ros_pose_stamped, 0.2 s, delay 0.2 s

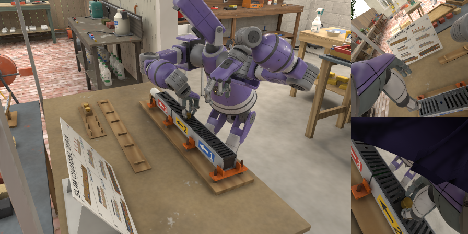R 378 97 133, -1 1 -100, -99 -11 1, 32, tips 15 23 125, 24 70 126, 6 70 125, -10 40 66. L 479 322 318, 0 0 -100, -99 17 0, 71, tips 15 -4 125, 24 -90 125, 6 -90 126, -10 -40 66. Base. Camera 1237 850 728, -63 -61 -47, -70 72 0
right_pose: {position: {x: 0.3783, y: 0.0968, z: 0.1330}, orientation: {x: -0.746, y: 0.666, z: 0.007, w: 0.001}}
right_gripper: {position: 0.0320}
right_thumb: {thumb_x: 0.0148, thumb_y: 0.0231, thumb_z: 0.1249}
right_index: {index_x: 0.0240, index_y: 0.0699, index_z: 0.1260}
right_middle: {middle_x: 0.0059, middle_y: 0.0703, middle_z: 0.1254}
right_ring: {ring_x: -0.0099, ring_y: 0.0401, ring_z: 0.0658}
left_pose: {position: {x: 0.4787, y: 0.3224, z: 0.3177}, orientation: {x: 0.644, y: -0.765, z: -0.001, w: 0.000}}
left_gripper: {position: 0.0714}
left_thumb: {thumb_x: 0.0153, thumb_y: -0.0036, thumb_z: 0.1247}
left_index: {index_x: 0.0242, index_y: -0.0900, index_z: 0.1254}
left_middle: {middle_x: 0.0064, middle_y: -0.0900, middle_z: 0.1255}
left_ring: {ring_x: -0.0098, ring_y: -0.0402, ring_z: 0.0660}
base: {forward: 0.0000, left: 0.0000, turn_left: 0.000}

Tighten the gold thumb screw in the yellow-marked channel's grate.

right_pose: {position: {x: 0.3793, y: 0.0957, z: 0.1323}, orientation: {x: -0.763, y: 0.646, z: -0.002, w: 0.001}}
right_thumb: {thumb_x: 0.0148, thumb_y: 0.0228, thumb_z: 0.1249}
right_ring: {ring_x: -0.0099, ring_y: 0.0402, ring_z: 0.0655}
left_pose: {position: {x: 0.4787, y: 0.3219, z: 0.3176}, orientation: {x: 0.644, y: -0.765, z: -0.001, w: 0.000}}
left_gripper: {position: 0.0717}
left_thumb: {thumb_x: 0.0154, thumb_y: -0.0030, thumb_z: 0.1247}
left_index: {index_x: 0.0242, index_y: -0.0902, index_z: 0.1253}
left_middle: {middle_x: 0.0064, middle_y: -0.0901, middle_z: 0.1255}
left_ring: {ring_x: -0.0099, ring_y: -0.0402, ring_z: 0.0661}
base: {forward: -0.0002, left: -0.0001, turn_left: 0.000}
